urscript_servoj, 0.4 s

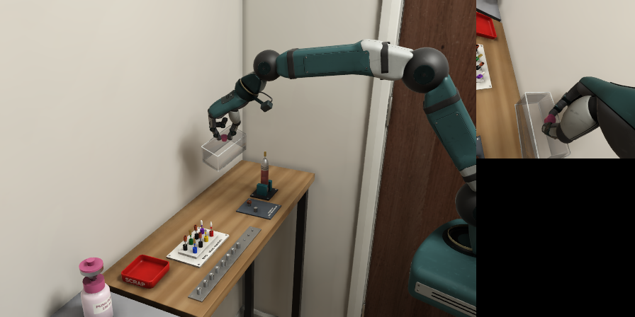R joints -21 23 75 41 -29, 669 228 240, 22 -23 -95, 72 69 0, 5, tips 15 31 124, 16 59 125, 6 43 71. Torso joints 475. Camera -141 1071 661, 62 -69 -39, -74 -67 0
servoj([-0.3626, 0.4089, 1.3040, 0.7157, -0.5132])
rq_move(241)
set_thumb([0.015, 0.031, 0.124])
set_index([0.016, 0.059, 0.125])
set_middle([0.006, 0.043, 0.071])
set_torso([0.475])

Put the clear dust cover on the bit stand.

servoj([-0.4831, 0.3744, 1.4514, 0.5383, -0.7020])
rq_move(255)
set_thumb([0.015, 0.033, 0.124])
set_index([0.016, 0.057, 0.125])
